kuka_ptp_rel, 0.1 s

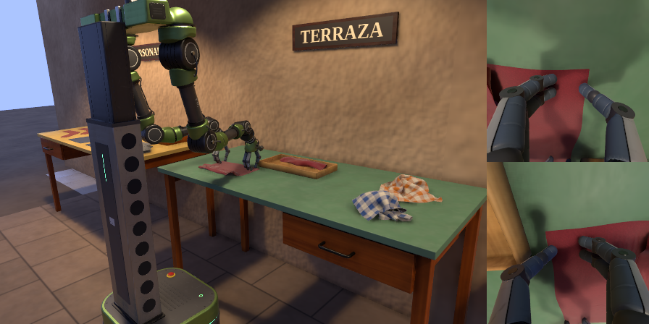R joints -16 11 86 -11 -57 -163, 586 -92 817, 0 0 -100, -100 -4 0, 32, tips 0 -25 145, 12 24 146, -12 24 147. L joints -10 7 90 -9 -58 -166, 577 151 817, 0 0 -100, 100 4 0, 33, tips 0 25 146, 12 -24 146, -12 -24 146. Torso joints 660. Base. Camera -742 -1417 1355, 67 70 -26, 72 -70 -4

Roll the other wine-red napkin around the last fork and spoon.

R: PTP_REL {A1 -0.05, A2 -0.23, A3 0.39, A4 -0.02, A5 -0.16, A6 0.03}
R: GRIP(22.8)
L: PTP_REL {A1 -0.04, A2 -0.23, A3 0.30, A4 -0.02, A5 -0.07, A6 0.03}
L: GRIP(22.7)
